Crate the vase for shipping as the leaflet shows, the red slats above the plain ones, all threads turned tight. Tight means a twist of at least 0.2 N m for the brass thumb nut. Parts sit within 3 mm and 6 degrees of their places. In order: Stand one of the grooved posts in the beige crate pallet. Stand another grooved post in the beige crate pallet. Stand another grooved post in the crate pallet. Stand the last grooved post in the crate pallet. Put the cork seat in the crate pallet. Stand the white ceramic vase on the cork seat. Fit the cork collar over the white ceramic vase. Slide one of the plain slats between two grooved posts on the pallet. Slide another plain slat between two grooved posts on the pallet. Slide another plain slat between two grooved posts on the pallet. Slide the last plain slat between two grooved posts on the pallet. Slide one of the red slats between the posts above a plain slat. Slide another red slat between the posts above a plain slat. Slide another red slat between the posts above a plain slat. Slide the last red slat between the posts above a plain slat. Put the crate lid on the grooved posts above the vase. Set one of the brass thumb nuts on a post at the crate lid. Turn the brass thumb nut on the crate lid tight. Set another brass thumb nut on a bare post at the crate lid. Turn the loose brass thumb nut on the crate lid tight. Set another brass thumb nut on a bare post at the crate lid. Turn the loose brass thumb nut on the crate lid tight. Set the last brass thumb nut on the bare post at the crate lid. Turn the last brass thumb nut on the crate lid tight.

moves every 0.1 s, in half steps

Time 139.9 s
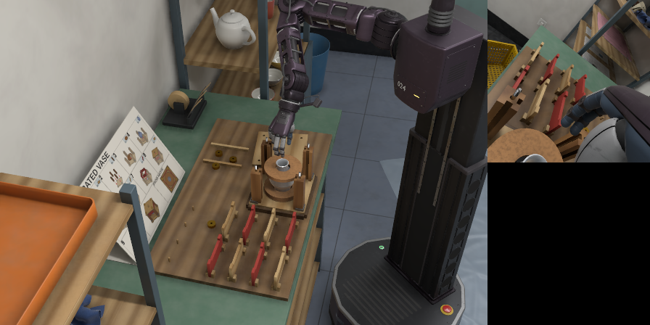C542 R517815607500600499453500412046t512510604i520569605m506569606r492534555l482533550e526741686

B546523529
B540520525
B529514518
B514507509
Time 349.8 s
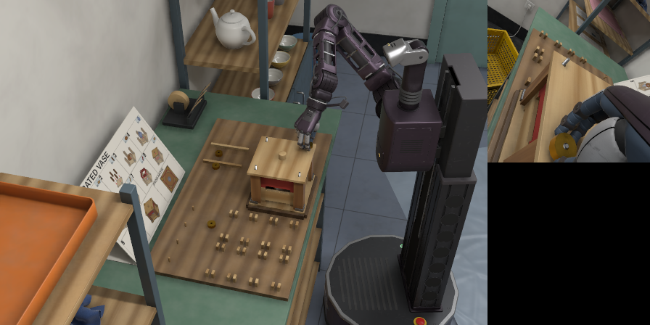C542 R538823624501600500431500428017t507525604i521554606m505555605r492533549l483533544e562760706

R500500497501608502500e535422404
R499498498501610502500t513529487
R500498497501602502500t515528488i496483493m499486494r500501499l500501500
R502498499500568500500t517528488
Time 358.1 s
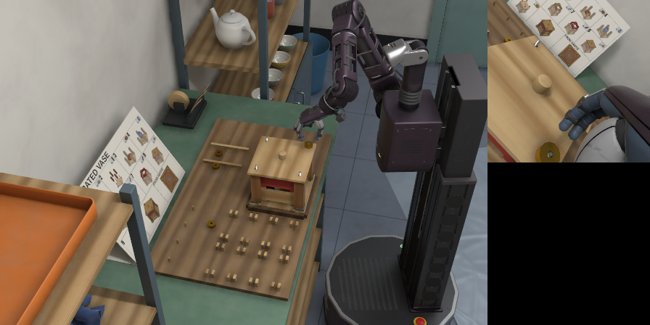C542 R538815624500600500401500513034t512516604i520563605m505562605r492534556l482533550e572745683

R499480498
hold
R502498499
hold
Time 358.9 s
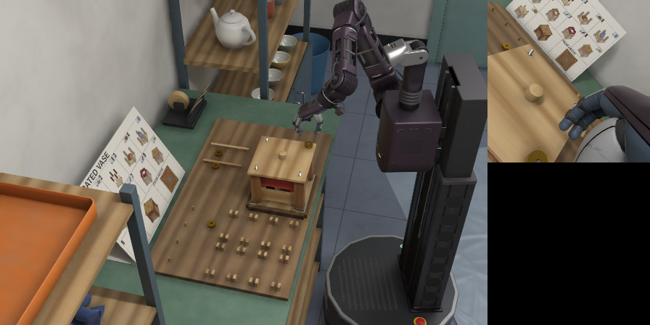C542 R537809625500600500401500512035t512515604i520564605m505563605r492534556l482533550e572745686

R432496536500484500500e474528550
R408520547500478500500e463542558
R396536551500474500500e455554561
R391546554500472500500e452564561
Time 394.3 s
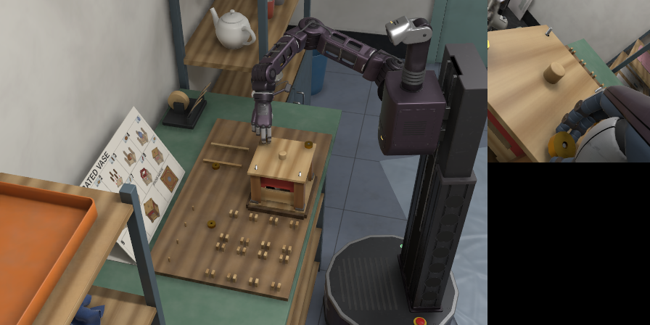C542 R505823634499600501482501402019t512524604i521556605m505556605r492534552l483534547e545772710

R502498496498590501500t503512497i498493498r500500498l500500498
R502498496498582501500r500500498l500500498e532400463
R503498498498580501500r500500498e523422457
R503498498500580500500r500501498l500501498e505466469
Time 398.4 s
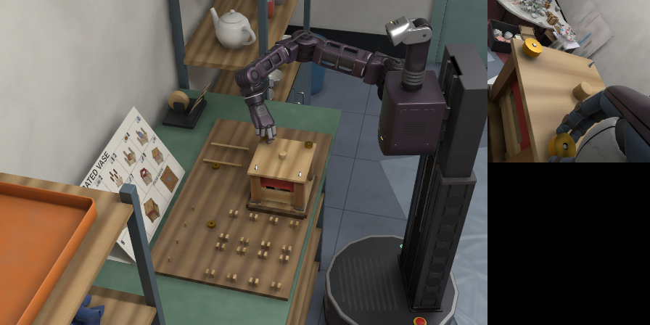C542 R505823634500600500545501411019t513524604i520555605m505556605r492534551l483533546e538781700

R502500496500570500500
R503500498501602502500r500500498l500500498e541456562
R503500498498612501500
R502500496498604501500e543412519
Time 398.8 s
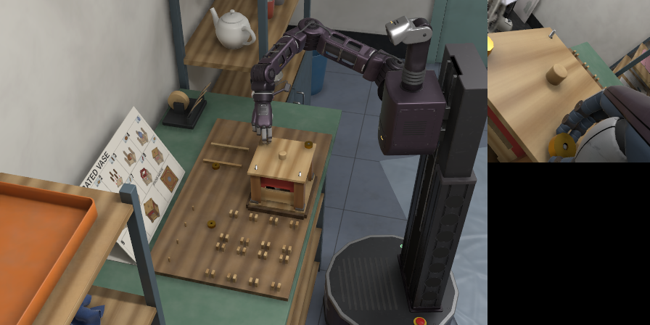C542 R505823634500600501485501401019t513523604i520555605m505556605r492534549l482533544e545773710

R502500496498592501500m500493498r500501499l500501499e539396490
R502500496498582501500
R500500497498580501500e525416456
R502500499500580500500e509460467
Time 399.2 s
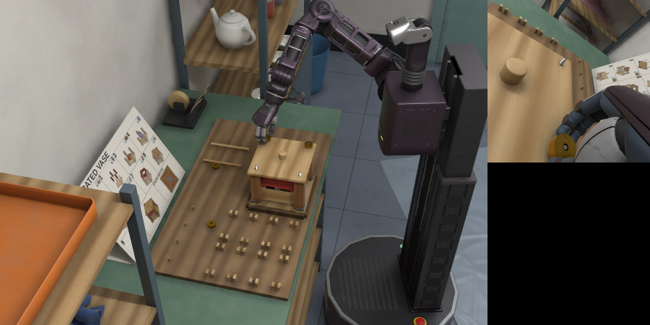C542 R505823634500600501430500428019t512523604i520554605m506556605r492534548l482534543e551754705

R500500497500582500500r500501499l500501499e491496477
R500500497500590500500
R500500497500602500500
R499500496500614500500e483474407
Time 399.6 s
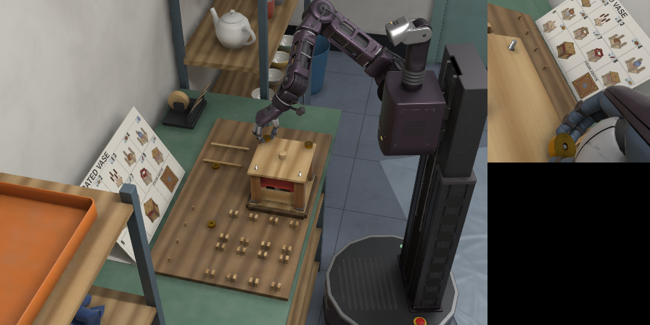C542 R505823634501600501401501484019t512523604i520555605m506556605r492535547l482535543e549751696

R500500497500616503500e490470392
R500500497501616502500e494476384
R500500497500616500500i499495499r499501500e504478377
R502500496500590500500t501506499i500498500m500497499e510486403
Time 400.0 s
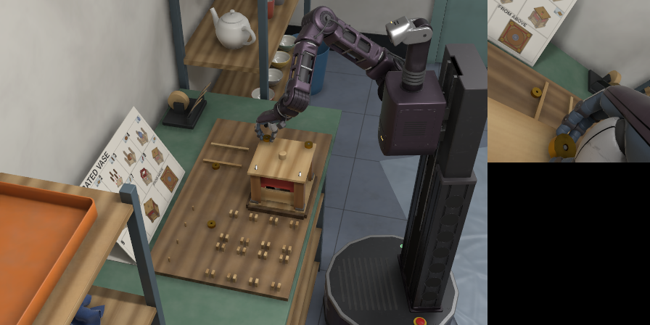C542 R505823634500600500421500561019t512523604i520554605m506555605r492536547l482535542e548746673

R502500496500552500500t500499500i500501500m500501500r500499500
R502500496500516500500t500497500i500502500m500502500r501499500
R502500499500494500500t500495500i500504500m500503500
R502500499500462500500t501494500i500506500m500505500r500500502l500499502
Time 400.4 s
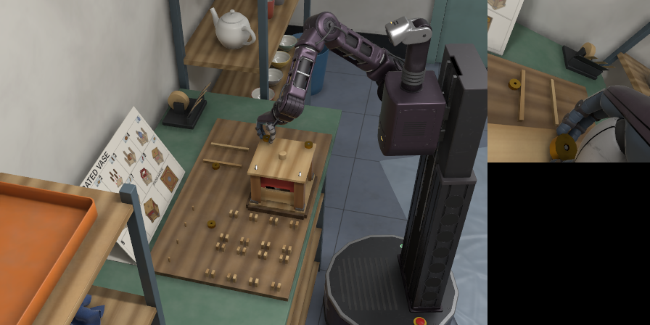C542 R505823633500600500435499576025t512520604i520557605m506558606r492535547l482535542e549745667

R502498499500424500500t501496500r500499503
R504498499499398498500l500498505e500504598
R504500499499390498500r500499505l500499503
R503500500500390500500
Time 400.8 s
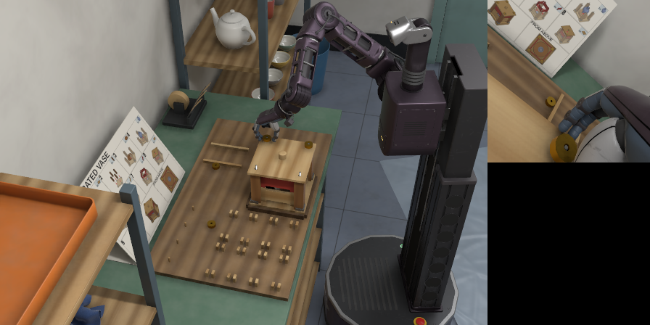C542 R505823633500600500402500522033t512517604i520562605m506563606r492534551l482533547e549746684

R503500500500390500500l500500501
R502500499500394500500r499500502l501499503e510532588
R502500499500402500500
R502500499500410500500r500500501
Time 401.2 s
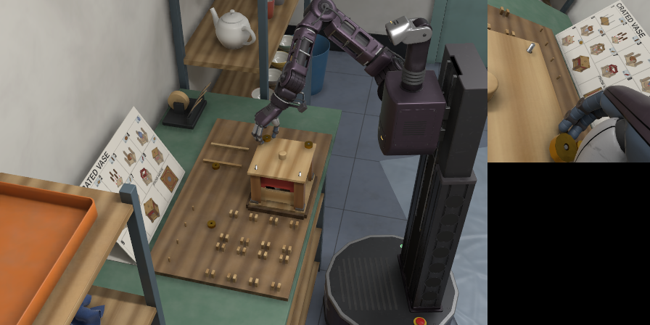C542 R506823634500600501414501450033t512516604i520562605m506563606r491533555l482533549e551752701

R499498498497414500500e490562556
R497498500497418500500
R498500501499414498500
R500500500500406500500
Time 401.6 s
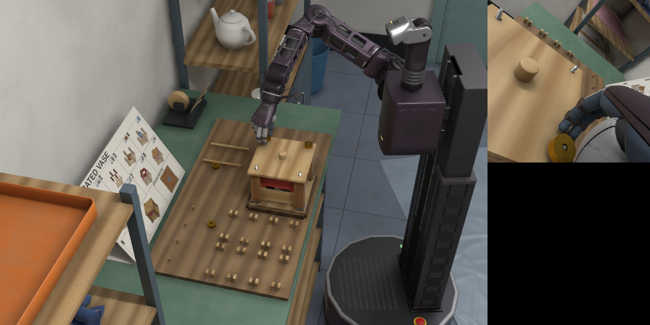C542 R505823634500600501457501409033t512516604i520562605m506563606r492534555l482532550e548766710

R500500497500400500500
R500500497500394500500e460564460
R502500496500400500500t500508500i500492500m500494499
R502500496500428500500t500511500i500490500
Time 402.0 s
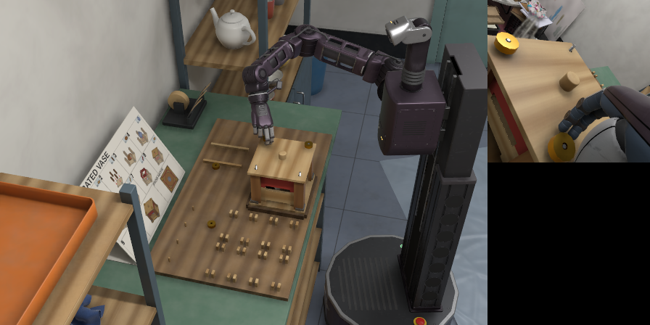C542 R505823634500600500528500404030t512518605i520560605m506561606r492534555l482532550e540780704

R503500498500462500500t500505500i500495500m500494500
Rt500499500m500495500
R502500499501496502500m500495500
Rt501506499i499496499m500499499
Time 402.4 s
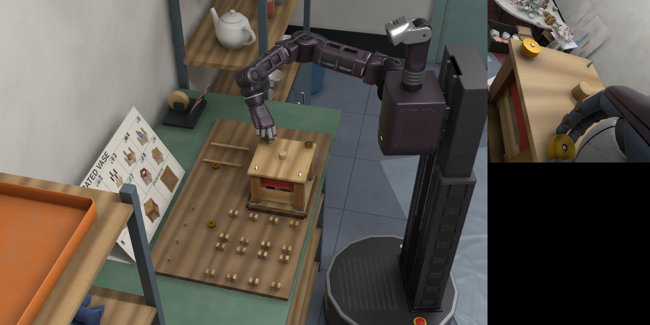C542 R505823634500600500544500410023t512520605i520556606m506555606r492534555l482532550e538782701

Rt501511497i499494498m499497498r500501498l500501499
Rt501511497i499493498m499496498r500500497l501500498
R502500499502532499500l501500498e514484524
R503500500503578500500r500500498l501500498
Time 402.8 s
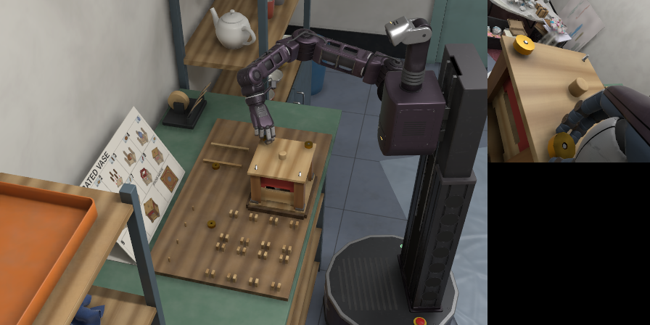C542 R505823634500600501529501404019t512523604i521555605m505555605r492534553l483533548e539781702

R503498500501604502500t501510498r500500498l500500498e543450561
R503498500498610501500i498492498r500500498l500500498
R502498499498604501500t503512497i498491498m500494498r500500498l500500498e542410515
R503498498498592501500r500500498l500500498
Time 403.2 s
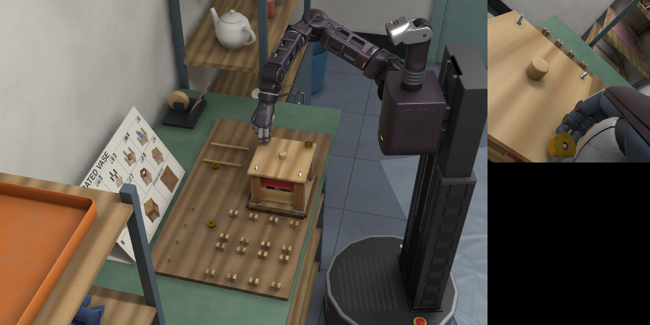C542 R505823634500600501457501410019t512524604i520555606m505555605r492534550l483533545e547768710

R503498498498584501500r500500498e533396460
R503500498500580500500l500501499e522420455
R503500498501578502500r499501499l500501499e506464467
R503500498501580502500e490494475
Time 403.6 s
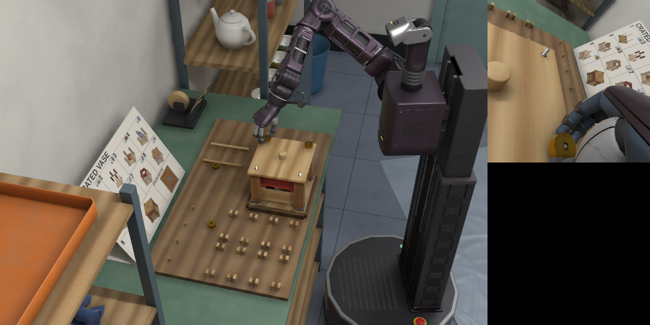C542 R505823634500600501415501447019t511524604i520555606m505555605r492534548l482534544e551753703

R500498497501592502500
R500498497501606502500t503512497r500501499l500501499
R502498496501614502500e485474403
R502500496501614502500e492474391
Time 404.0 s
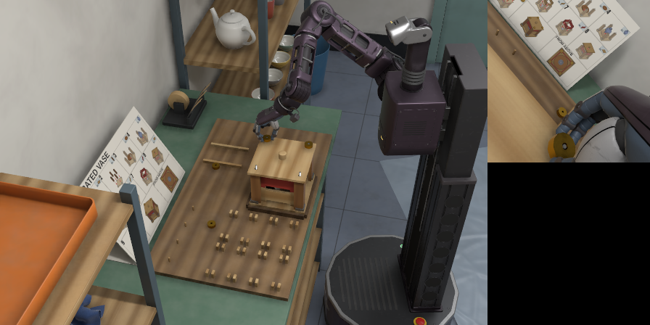C542 R505823634501600500402501519019t512523604i520555606m505554605r492535547l482535543e548749690

R500500497501616502500e498474379
R500500497503614500500t502511497i499492498m500496499r500501500e507476375
R500498497503582500500t501505499i500497499m500499499
R500498497501544502500t500499500i500501500m500501500r500499500e505498452
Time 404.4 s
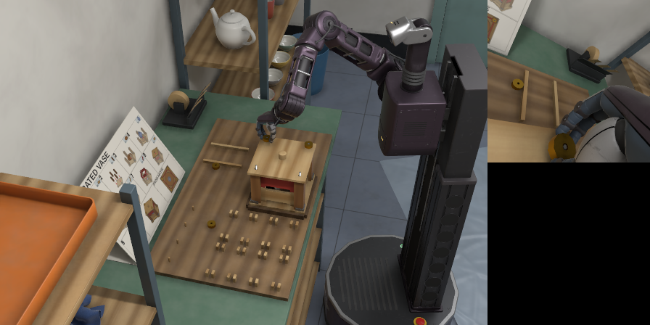C542 R505823634500600501435500576020t510523604i521555606m505555605r492536547l482535543e549745668

R500500497500510500500t501497500i500503500m500502500r500499500
R502498499500488500500t501496500i499505500m500504500
R502498499500454500500t502494500i500508500m500507500r500500503l500500502
R502500499500416500500t501496500i500505500m500505500r500499503l500499503
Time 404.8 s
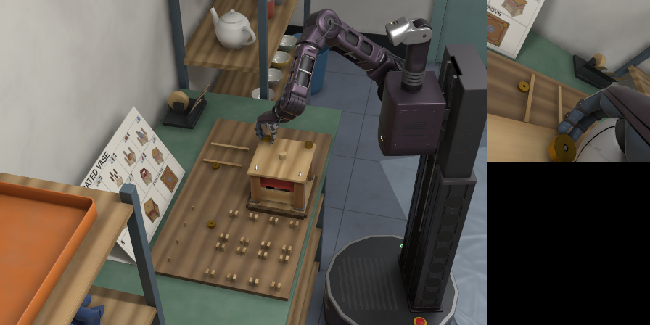C542 R505823634500600501422500562032t512517604i520562606m505561605r492535549l482535544e549744669

R504500499500394497500t501498500l500498505e489522613
R504500499499388498500r500499504
R501500502497390500500r500500504l500500502
R502500499500390500500l501500501
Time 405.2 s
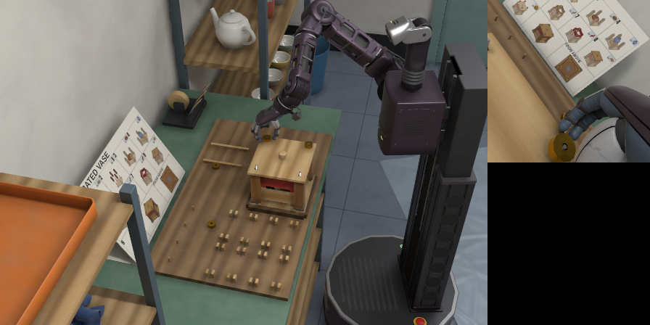C542 R505823634501600501401501489034t512516604i520562606m505562605r492534554l482533548e549749692

R503500498500394500500r500500502l501500501
R502498499500400500500l500500501
R500498500497408500500r500500501l500500501
R499500498497414500500l500500501e496546539
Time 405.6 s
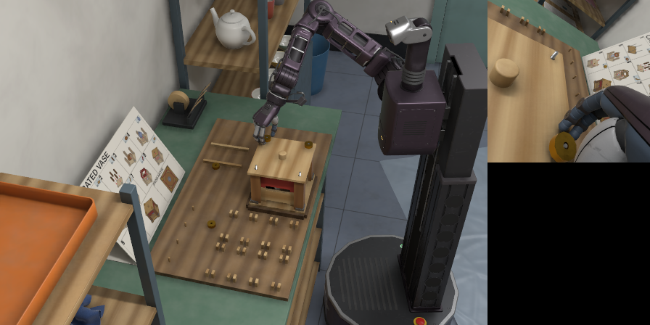C542 R506823634500600501431501428034t512516604i520562606m505562605r492534555l482533549e550757707

R499500498497418500500
R499498498500412500500
R500500500500402500500
R502502499500394500500e461574476
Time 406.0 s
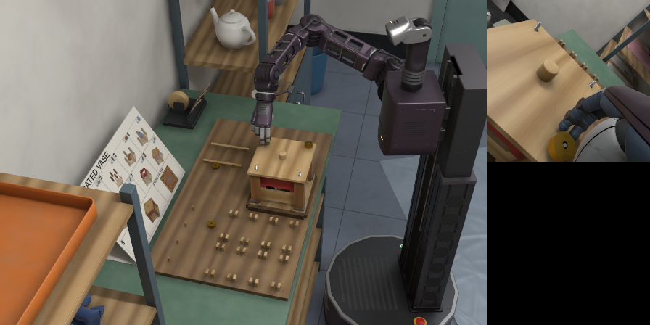C542 R505823634500600501489501401034t512516604i520562606m505562605r492534555l482533550e545772711

R500500497500390500500t500501500i500497500m500499500
R502498496500410500500t500511500i500494500m500490500
R502500496500444500500i500494500
R503500498500474500500t500505500i500493500m500495500
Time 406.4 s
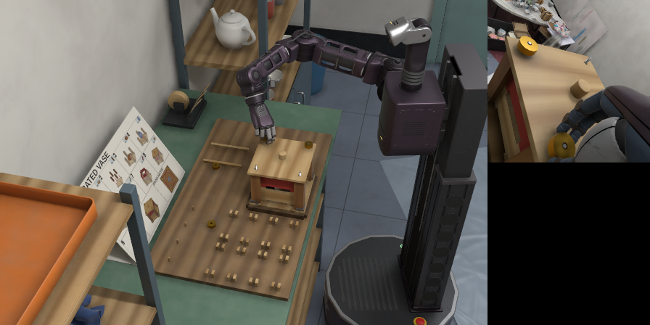C542 R505823634500600500542500409021t513523605i520557606m505556606r492534555l482533550e539781702

R503500500500490500500i500498499m500499499
R502500499t500506498i499497499m500496498r500500499l500500499
Rt501512496i499495498m500493497r500500497l500500498
Rt501513496i499494498m500492497l501500498
R502498499503512500500t500508498i499496499m500494498r500500498l501501498
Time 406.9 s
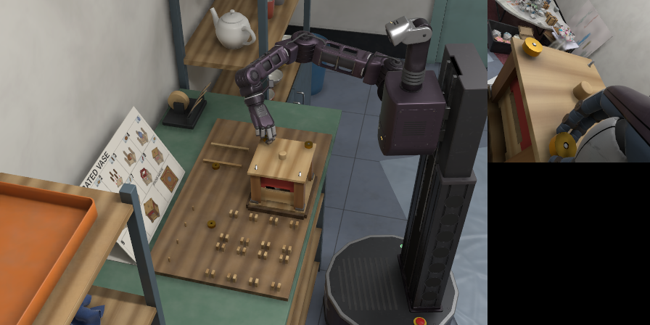C542 R505823634500600500544500410019t513524604i520556605m505556605r492534553l482533548e538782701

R502498496503550500500r500500498l501501498e519478533
R502498496501590502500r500500498l500500498
R503498498500610503500m500495498r500500498l500500498e545442557
R502498496500608503500t500510497i499495499m500494498r500500498l500500498e543418531
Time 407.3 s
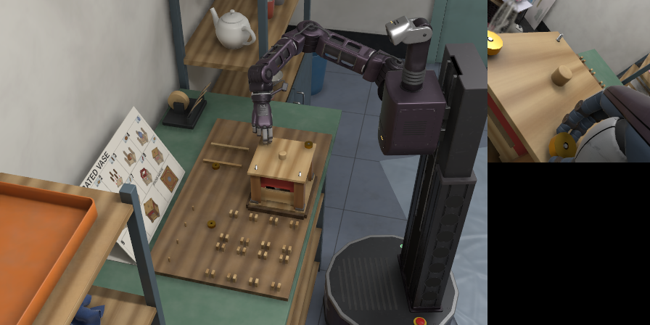C542 R505823634500600502493502400020t513523604i520556605m505556605r492534551l482533546e544775709

R502498496498598501500t501512497m500493498r500500498e542398500
R502498496498588501500r500501498l500501498
R502498499498582501500
R502498499500580500500e516440460
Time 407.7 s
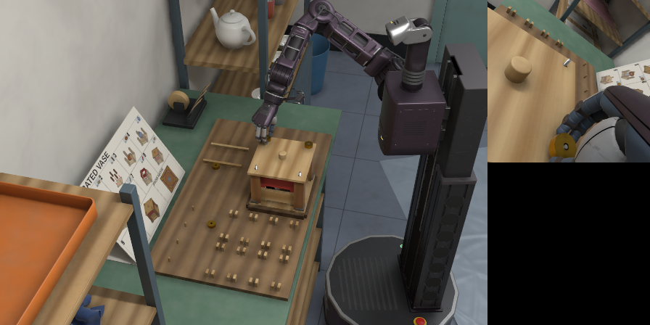C542 R506823634500600501434501425019t512523604i520555605m505556605r492534548l482534543e551754705

R500498497500580500500e497486475
R500498497498584501500t501511497r499501499
R500498497500598503500t501512497m500492497
R499498496501610502500
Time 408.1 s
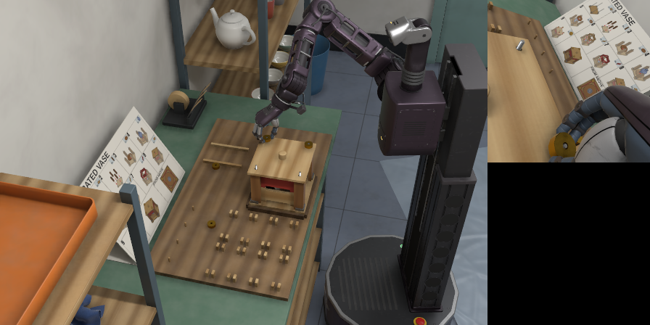C542 R506823634500600501403500477019t513524604i520555605m505556606r491535547l482535543e550750697

R499498496501614502500r500501499
R500500497498616501500e490480392
R500500497500616500500e499480384
R502498499501604502500t501509498i500497499m500495498e510480385
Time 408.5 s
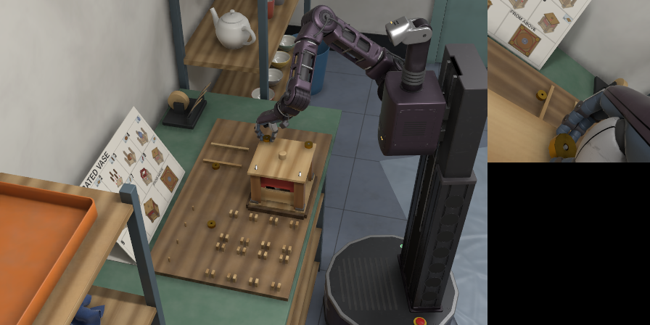C542 R505823634500600500416500555019t512523604i520555605m505556605r491536547l482535543e548746675

R503498498501568502500t500502500i500499500m500499500
R503498498500530500500t500498500i500502500m500502500
R502500499500500500500t501496500i500504500m500503500
R502500499500476500500t501493500i499506500m500505500r500499501l500500501e505492511
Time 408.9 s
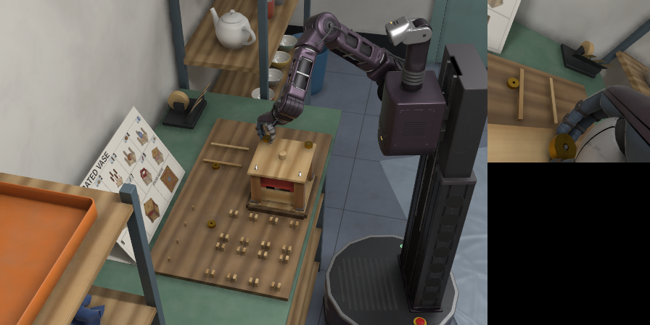C542 R505823633500600501436499577024t511521605i520557605m506558606r492536547l482535543e549745666

R502498499500438500500m500504500r500500503l500500502
R504498499500406497500t501497500i500503500r500499503l500499502e500502590
R504500499500390497500r500499506l501498505e488532626
R501500502499390498500
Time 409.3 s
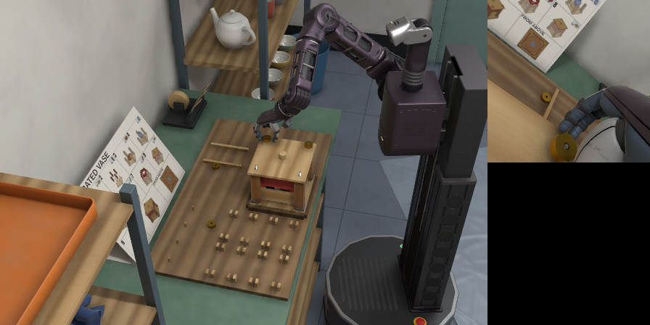C542 R506823633501600501405500530033t512516605i520562605m506562606r492535551l482533546e549746682

R501500502498390501500r500500503l500500503
R503500498500390500500r500500502l500500501
R503500498499396498500l500500501e511532578
R502498499499404498500
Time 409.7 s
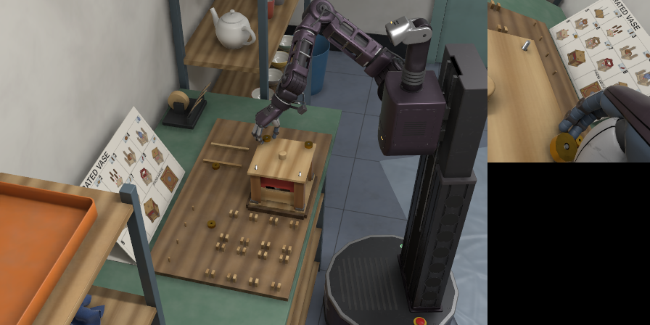C542 R506823634501600502411501455033t513516605i520562605m506562606r492534555l482533549e550753702

R500498500497410500500e501538546
R499498498497414500500
R499498498497416500500
R499500498500410500500
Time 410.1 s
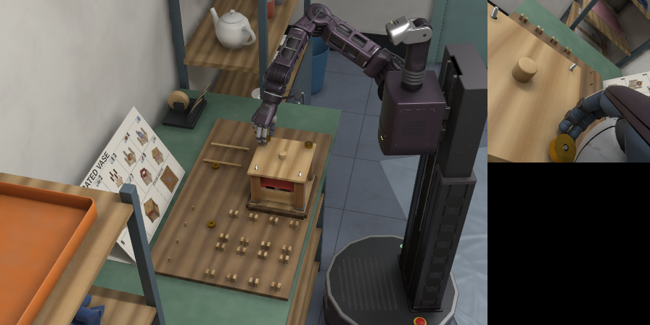C542 R506823634500600501453501412033t513516605i520562605m506562606r492534555l482533550e548764710

R500502500500402500500
R500500500500396500500e461566469
R500500497499394498500t500505500i500495500m500494500
R502500496500420500500t500511500i500490500
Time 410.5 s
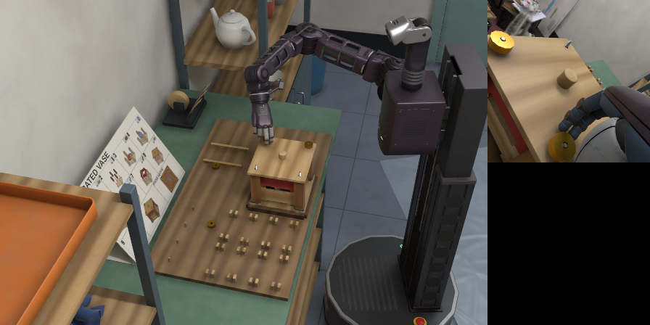C542 R505823634500600501523501403031t513517605i520561605m506561606r492534555l482533550e541779705

R502500496500452500500t500505500i500495500m500494500
R503498498501478502500t500505500i500494500m500494500
Rt500504499i499497499m500497499
R502500499t501510497i499495498m500496497r500500498l500500498
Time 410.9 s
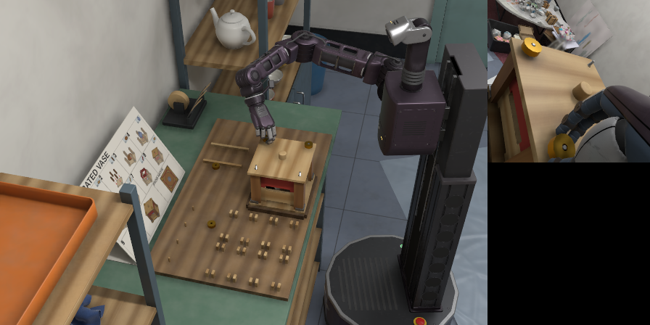C542 R505823634500600500544500410021t513522605i520555606m506555606r492534555l482533550e538781701

Rl501500498
Rr500500498
R502498499502522499500t500508498i499494499r500500498l501501498e510486515
R502498499500564500500r500500498
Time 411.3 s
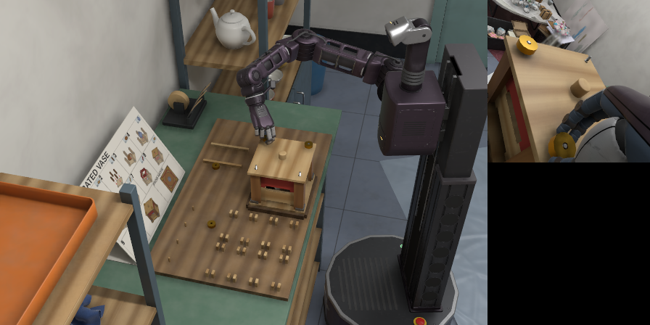C542 R505823634500600501534501406020t512523604i520556605m506556605r492534552l483533547e539780702

R503498500500598500500m499496499r500500498l500500498
R503498500498610501500t501510497i499494498r500500498l500500498e544436549
R503498498498606501500t503511497i499493498m500494499r500500498
R503498498498594501500t503512497i499492498m500494498r500500498l500500498e539398492
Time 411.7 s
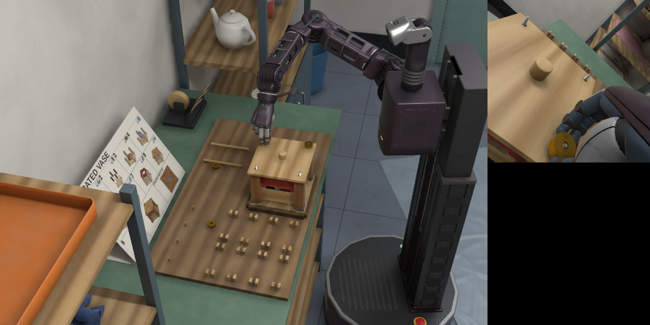C542 R505823634500600501461501408019t512524604i520556605m505556605r492534550l482533545e547769711

R502498496498584501500r500501498l500501498
R503498498501580502500e529406450
R503498498501578502500r500501499e513448459
R502498496501578502500e494488475
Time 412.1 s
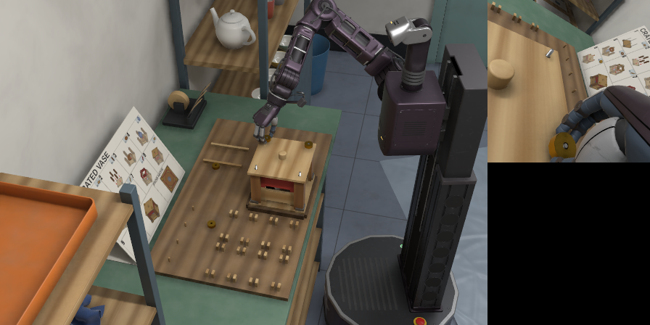C542 R506823634501600501418501443019t511524604i520555606m505555605r492535548l482534543e552752703

R500498497500586500500
R500498497500600500500r499501499l500501500
R501498494501610502500
R501498494502614503500e487476394
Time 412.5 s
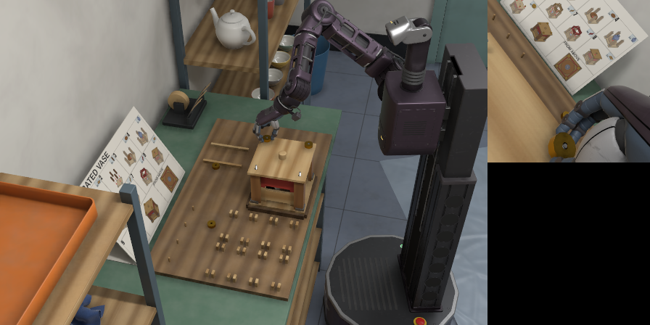C542 R505823634501600500401501510019t511523604i520555606m505555605r491536547l482535543e549749692

R500498497503616500500e494478384
R500498497503618500500e503480378
R500498497501598502500t502507498i499496499m500498499e508486397
R500498497501560502500t500501500i500499500m500499500
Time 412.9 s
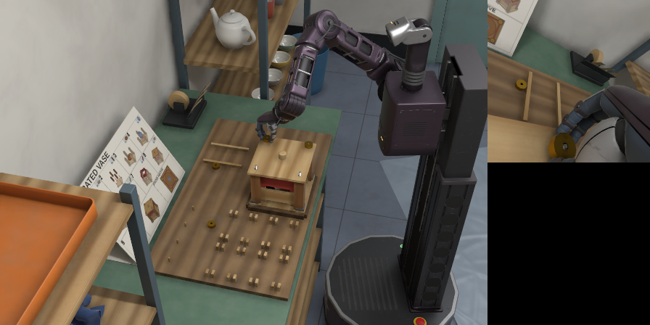C542 R505823634500600500433500575020t511523604i520555606m505555605r491536547l482535543e549745669

Rt500498500i500502500m500502500e505494469
R502498499500498500500t501496500i500504500m500504500
R500498497500468500500t501494500i500507500m500506500r500500501l500500501
R502500499502430499500t502495500r500498503l500498502
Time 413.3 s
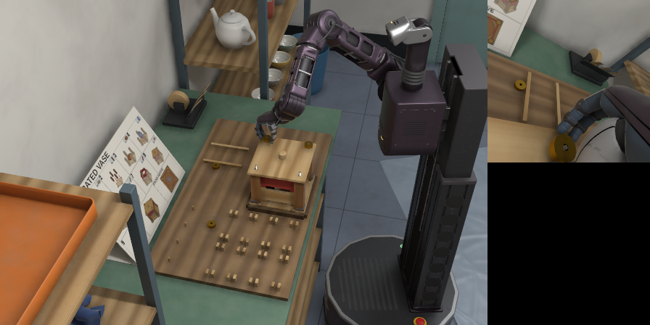C542 R505823633500600501426500567030t511518604i521561606m505560605r491536548l482535543e550744667

R503500500500402497500t501498500r501497504l501498505e494512602
R503500500499392498500r500500504l500499503
R501500502497390500500i499500500r500500503
R502500499500390500500l500500501
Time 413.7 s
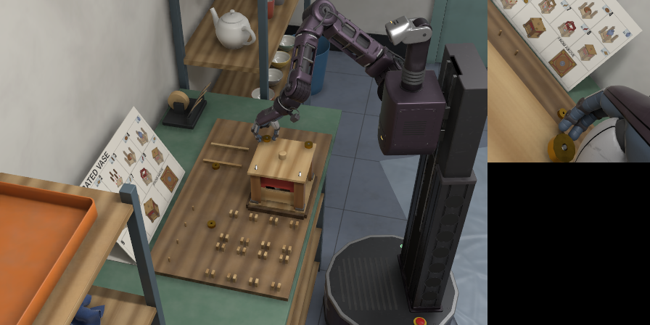C542 R505823634501600501400501497033t512517604i520563606m505562605r491534553l481534547e549747688

R503500498500394500500r500500502e510532591
R502500499500400500500l500500501
R502500499497408500500r500500502l500500501
R500498500497412500500l500500501
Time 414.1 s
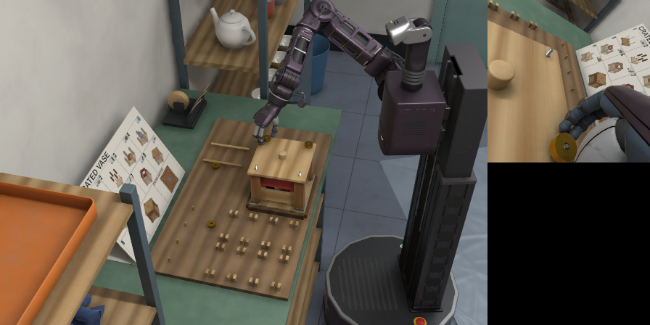C542 R506823634500600501426501433033t512517604i520563606m505562605r492534555l481533548e551754704

R500498500499416498500
R499500498499414498500l501500501
R499502498499406498500
R500500500500400500500
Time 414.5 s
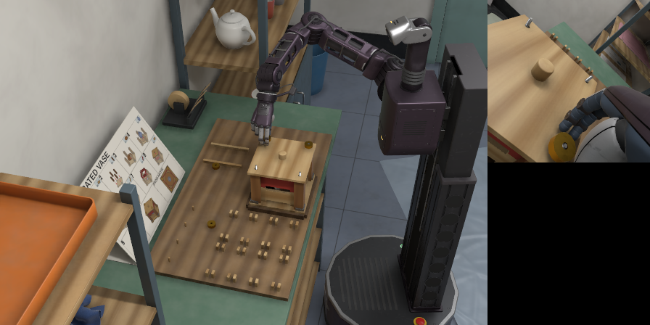C542 R505823634501600501481501402033t512517604i520562606m505562605r492534555l482533549e546770711

R502500499500394500500l500499501
R502500496499398498500t500507500i500494500m500493500e461546444
R502500496499426498500t500510500m500490500
R500500497500460500500t500505500i500493500m500495500
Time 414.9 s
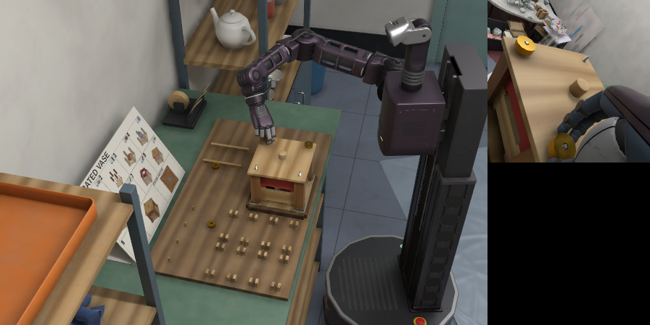C542 R505823634501600500540500408022t512522605i520557606m505556606r492534555l482532550e539781702

R502498499501484502500t500499500i500494500m500501500
Rt500504499i500497499m500497499
R502500499t500510497i500496498m500494497r500500498l501500498
Rt501509498i499496498m500494498
Rt500509498i499494498m500494498r500500498l501500498
